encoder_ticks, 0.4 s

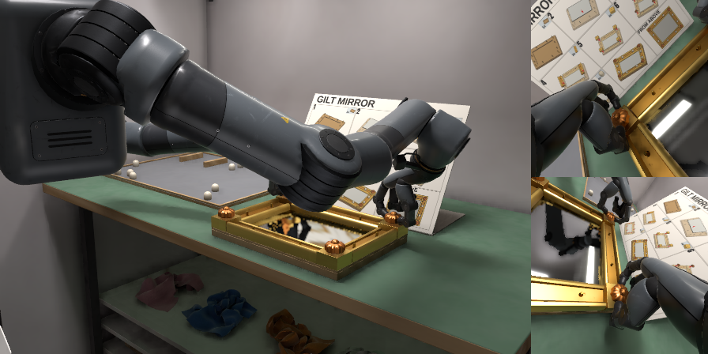R joints 47 36 -31 70 81 -75 -53, 659 -168 45, -1 1 -100, 25 97 1, 14, tips 17 26 106, 26 70 108, 6 44 71, -13 40 63. L joints 31 37 -48 109 15 -80 63, 586 105 48, 1 0 -100, -100 -5 -1, 16, tips 16 -24 107, 26 -69 108, 6 -44 71, -13 -40 63. Torso joints 632. Base. Camera -112 -860 393, 53 81 -25, 84 -55 1
2578,2456,1695,2842,2975,1195,1444,14,17,26,106,26,70,108,6,44,71,-13,40,63,2401,2473,1503,3284,2223,1141,2760,16,16,-24,107,26,-69,108,6,-44,71,-13,-40,63,632,0,0,2048

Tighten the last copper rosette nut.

2424,2485,1684,3092,2576,1345,2123,1,19,40,102,25,53,101,6,44,66,-13,40,59,2464,2607,1508,3262,2646,1409,2187,0,20,-41,102,25,-54,102,6,-44,67,-13,-40,59,632,0,0,2048
